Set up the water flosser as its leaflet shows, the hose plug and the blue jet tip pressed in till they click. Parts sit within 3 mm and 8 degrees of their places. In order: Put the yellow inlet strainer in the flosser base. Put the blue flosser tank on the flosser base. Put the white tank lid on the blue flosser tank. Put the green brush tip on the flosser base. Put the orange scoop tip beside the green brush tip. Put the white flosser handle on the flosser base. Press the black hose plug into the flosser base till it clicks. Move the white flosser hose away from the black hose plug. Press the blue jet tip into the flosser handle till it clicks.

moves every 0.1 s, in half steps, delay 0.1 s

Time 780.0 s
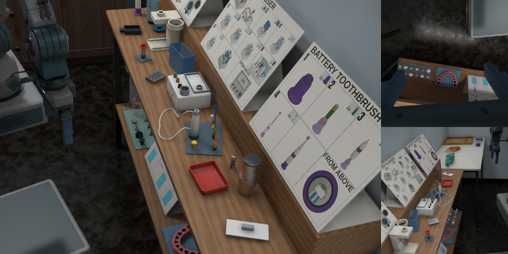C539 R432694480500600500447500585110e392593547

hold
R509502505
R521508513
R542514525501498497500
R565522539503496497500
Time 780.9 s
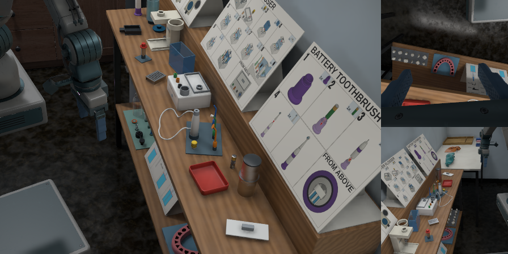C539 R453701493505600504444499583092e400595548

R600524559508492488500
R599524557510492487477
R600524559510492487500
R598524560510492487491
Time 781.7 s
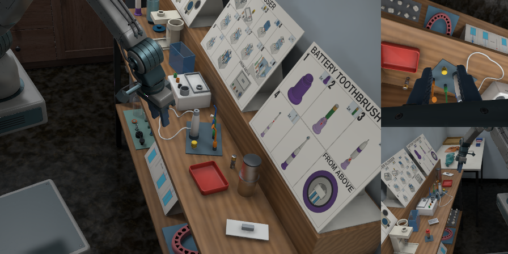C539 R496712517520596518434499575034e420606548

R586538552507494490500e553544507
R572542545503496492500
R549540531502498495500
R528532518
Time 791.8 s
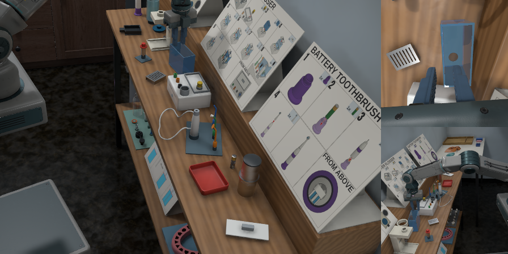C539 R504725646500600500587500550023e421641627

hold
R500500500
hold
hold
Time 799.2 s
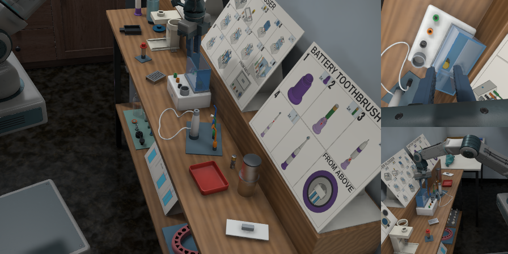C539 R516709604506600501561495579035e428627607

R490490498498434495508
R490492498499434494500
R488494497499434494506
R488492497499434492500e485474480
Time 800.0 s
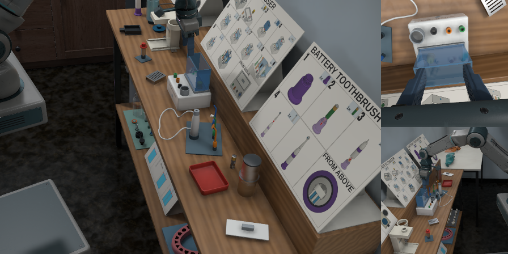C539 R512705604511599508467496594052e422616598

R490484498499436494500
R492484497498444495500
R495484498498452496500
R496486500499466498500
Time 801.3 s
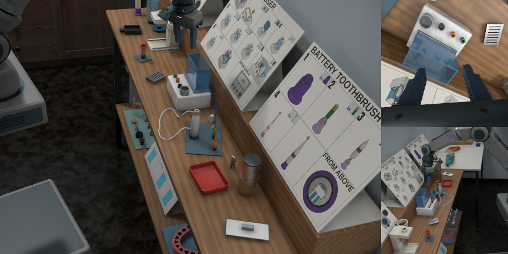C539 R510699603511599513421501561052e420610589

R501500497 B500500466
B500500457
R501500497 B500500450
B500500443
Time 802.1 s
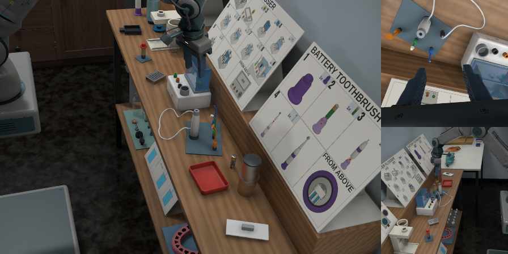C539 R517700558514599510440501580052e427610569

B500500417
R499500498 B500500416
B500500415
B500500416
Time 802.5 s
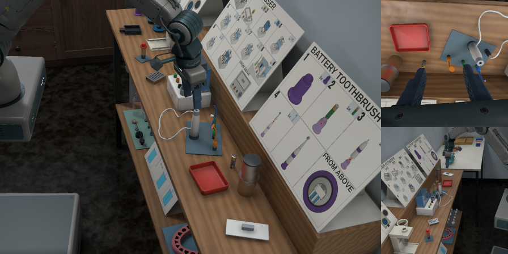C539 R513699519516599506461501592052e429610551

B500500417
B500500421
B500500425
B500500430
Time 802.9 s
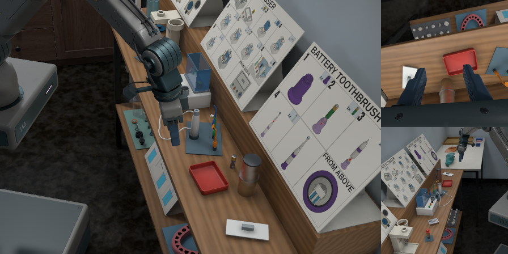C539 R500699481517599502484500599052e426610533

B500500435
R501500502 B500500442
B500500450
B500500459
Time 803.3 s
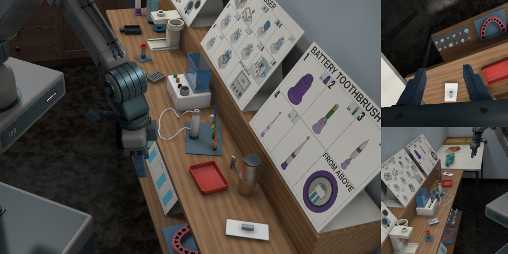C539 R483699454517599499504500600052e420610519

R501500502 B500500468
B500500477
B500500486
R501500502 B502500495
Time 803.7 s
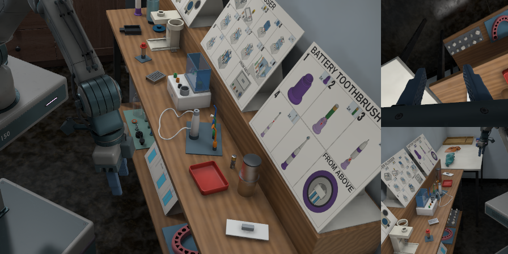C539 R473700441517599497514500599052e416610512

B511500500
R503500501 B526500501
B542500501
B552500501
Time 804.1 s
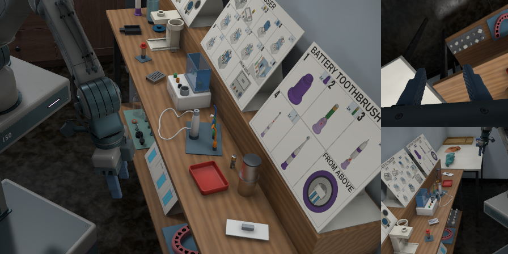C539 R475699439517598497515501599052e420610509

B556500501
B553500500
B544500500
B530500500
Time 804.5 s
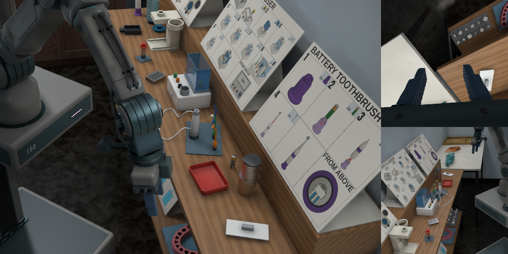C539 R496700428517599497515501599052e440610499

B514500500
hold
hold
hold
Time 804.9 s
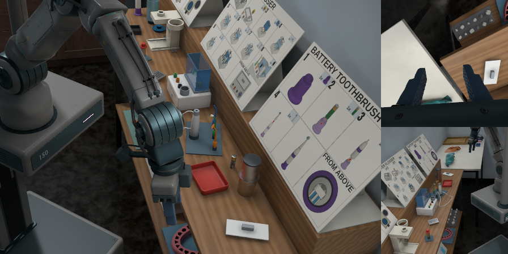C539 R503700424517599497515500599052e447610495

hold
hold
hold
R510508507500498500500
R523518514500492500500
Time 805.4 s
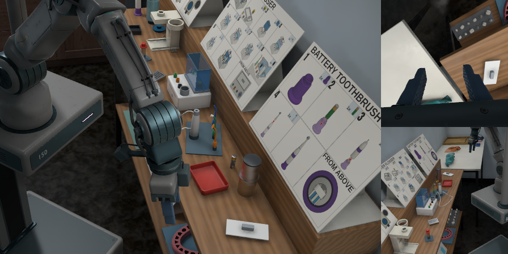C539 R503699424517599497515501599052e447610495

R542532527499476503500
R560544537499460503500
R570552546499446503500
R573552547497438503500
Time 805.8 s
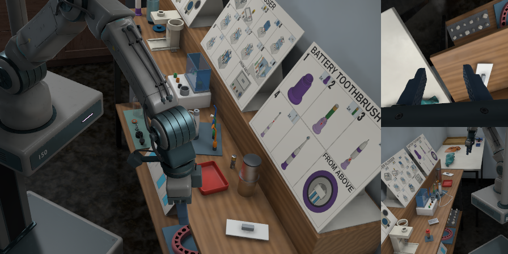C539 R511706429516599499498501600052e451614494

R570548546497434503500
R568544545497432503500
R564542542499432503500
R564540542499432503500
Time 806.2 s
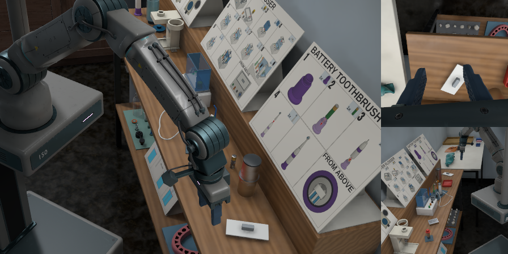C539 R526716439512599505452502588052e459623491

R564540542497432503500
R567542543497432503500
R572546545499434503500
R572552545499436503500
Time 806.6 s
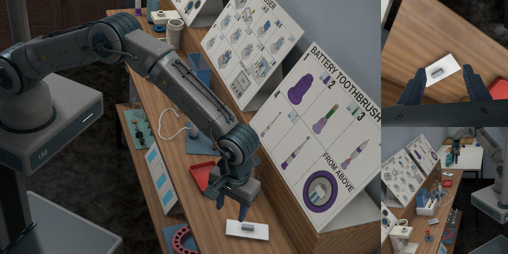C539 R540725447506599508415501553052e468635489

R559558540499446503500
R541558530498460501500
R522546516498478501500
R510530509500490500500
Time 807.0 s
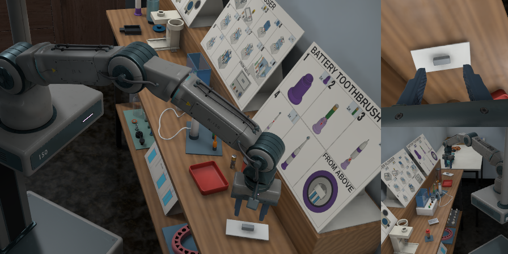C539 R553737455501600509401499516052e477653490

R503514501
R499506498499500498500
hold
R500498500
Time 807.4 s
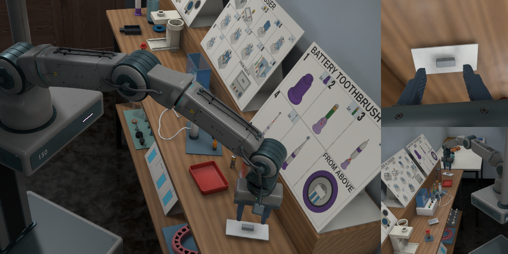C539 R554741456501600509401499512052e479656490

hold
hold
R498512501
R498524501503500501500
R498532501
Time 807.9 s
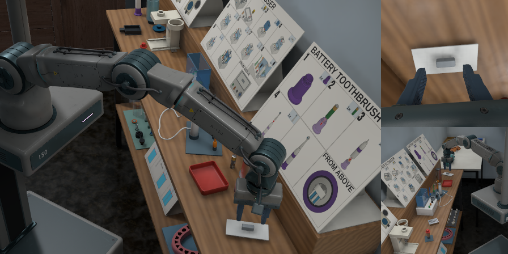C539 R554742456501600509401500512052e479656490

R498534501e506516504
R499530503
R500524504
R501514502
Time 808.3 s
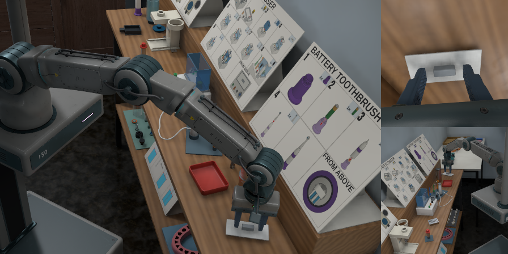C539 R554749457500599510401499512052e480660490

hold
R500502500
R500500500500500500460
R500500500500500500460
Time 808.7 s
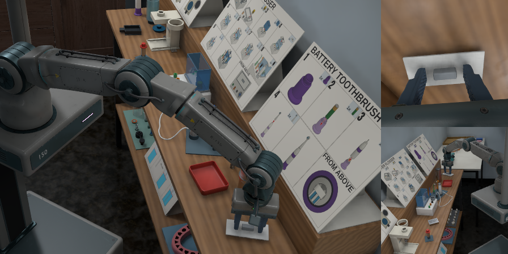C539 R554751457500599510401499512052e480661490

R500500500500500500460
R500500500500500500490
R498498501500500500490
R498486501500502500490
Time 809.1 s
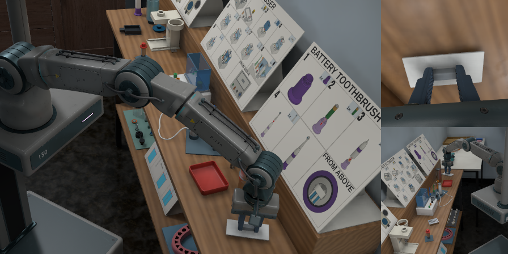C539 R554751457500599510401499512031e480661490

R496470506
R491444515500506500500
R486422528500510500500
R480406539500512500500
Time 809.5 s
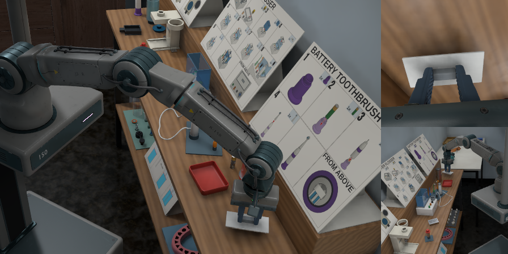C539 R553742459501600510401499515031e479655491

R477404547500514500500
R476406554500518500500
R474412561501520502500
R474420570501520502500
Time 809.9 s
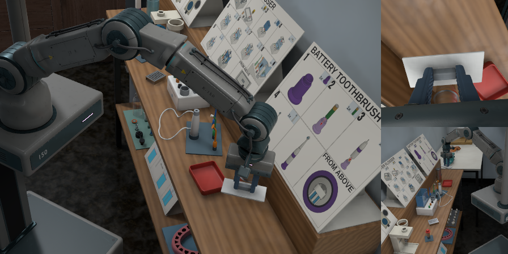C539 R548722470503600509404500527031e472635498

R474432581501520502500
R474446590500522500500e464438564
R475460598500524500500
R476472604500524500500
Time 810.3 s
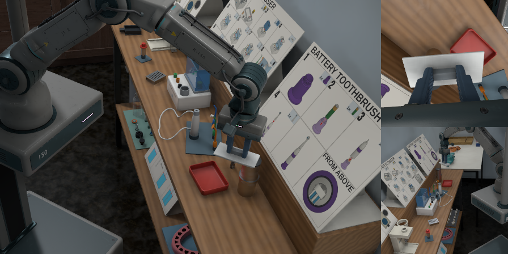C539 R543709488504600509409500542031e465619510

R477484606501524502500
R477492606501524502500
R479496607500524500500
R479498607500526500500
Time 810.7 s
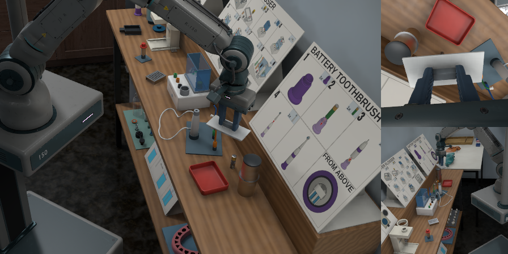C539 R538706511504600508418499557031e458611523

R479498607500526500500
R479496607500526500500
R479492607500524500500
R479490607502524499500
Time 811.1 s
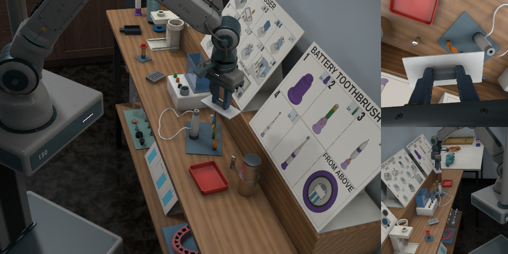C539 R534705534506600506431500572031e453606534

R479488607503524501500e478490553
R479488607501524502500e480494555
R480488609500524500500
R479492607500522500500
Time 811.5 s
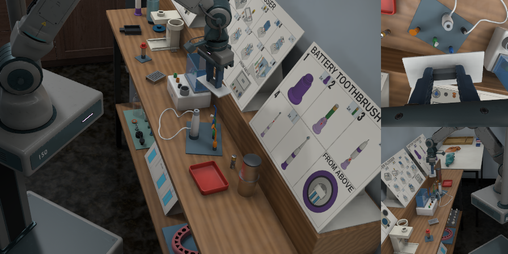C539 R530703557507600506445499583031e448604545

R478498605500520500500
R479506607500520500500
R479512607500520500500
R481518606502518499500
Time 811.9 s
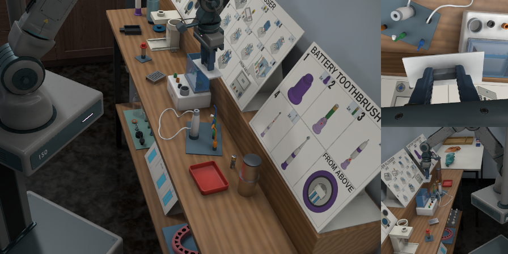C539 R526703580507600504458499591031e445605555

R481524602502516499500
R485526590500512500500
R487526575500508500500
R492524552500506500500
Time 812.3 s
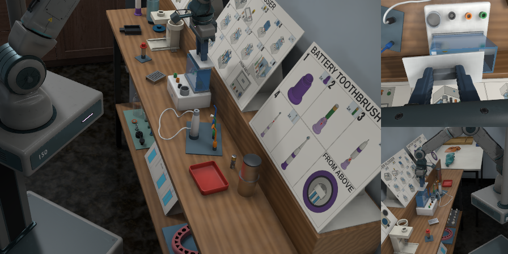C539 R523708601508600503468500595031e445609565

R495518528
R498510510502502499500
R499502503
hold
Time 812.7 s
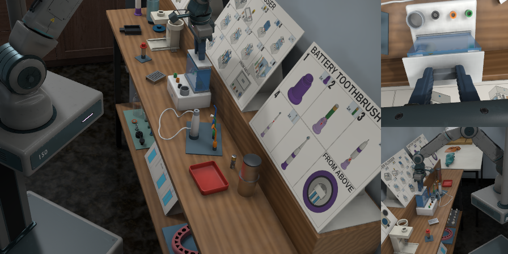C539 R522712606508600503471499596031e446612570

hold
R500502500
R498506501502500499500
R498508501
R499506498
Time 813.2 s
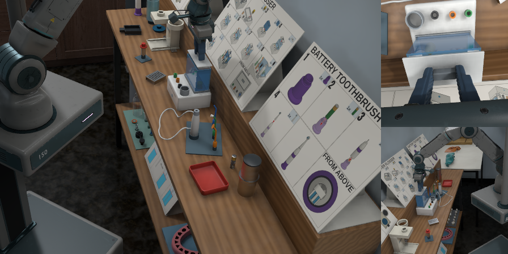C539 R522712606508600504471499596031e446612570

R499506498
R500506500
R500508500
R500508500
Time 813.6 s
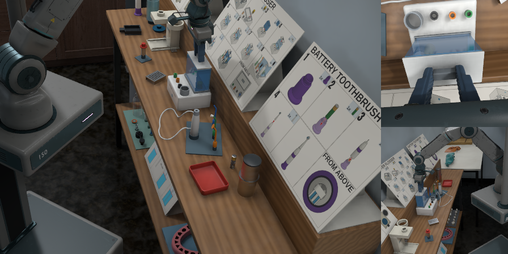C539 R522714606508600504471498596031e446612570

hold
R499502498
hold
hold
hold
